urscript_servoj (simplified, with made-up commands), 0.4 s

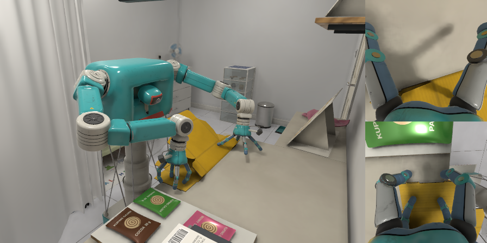R joints 61 51 -65 105 -109 97 112, 433 -250 821, -1 -18 -98, -67 73 -13, 77, tips 0 -44 123, 44 0 123, 0 46 123, -41 0 123. L joints 64 36 -59 76 -104 78 -9, 548 144 815, 7 -21 -97, 53 -82 22, 126, tips 0 98 106, 99 0 106, 0 -101 103, -105 0 98. Torso joints 407. Base. Camera 857 -855 1327, -51 79 -34, 84 55 2
right: servoj([1.0698, 0.8848, -1.1347, 1.8368, -1.9093, 1.6907, 1.9612])
right: rq_move(100)
right: set_thumb([0.000, -0.044, 0.123])
right: set_index([0.044, 0.000, 0.123])
right: set_middle([0.000, 0.046, 0.123])
right: set_ring([-0.041, 0.000, 0.123])
left: servoj([1.1257, 0.6243, -1.0324, 1.3246, -1.8192, 1.3562, -0.1613])
left: rq_move(0)
left: set_thumb([0.000, 0.098, 0.106])
left: set_index([0.099, 0.000, 0.106])
left: set_middle([0.000, -0.101, 0.103])
left: set_ring([-0.105, 0.000, 0.098])
set_torso([0.407])
set_base([0.000, 0.000, 0.0000])

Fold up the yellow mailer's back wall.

right: servoj([1.0624, 0.8699, -1.1598, 1.8313, -1.9422, 1.6891, 1.9763])
right: rq_move(76)
right: set_thumb([0.000, -0.045, 0.123])
right: set_index([0.045, 0.000, 0.123])
right: set_middle([0.000, 0.058, 0.124])
right: set_ring([-0.048, 0.000, 0.123])
left: servoj([1.1114, 0.6259, -1.0502, 1.3469, -1.8626, 1.3275, -0.1450])
left: set_middle([0.000, -0.102, 0.099])
left: set_ring([-0.106, 0.000, 0.093])
set_torso([0.406])
